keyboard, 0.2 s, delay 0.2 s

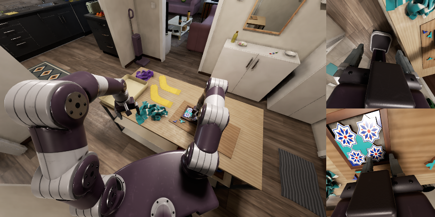R 284 815 496, -1 100 0, 85 1 -53, 48. L -198 543 353, 0 100 0, 96 0 29, 94. Base. Camera 877, 0 81 59, 100 0 0

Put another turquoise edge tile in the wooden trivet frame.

R> d31 s46 e1
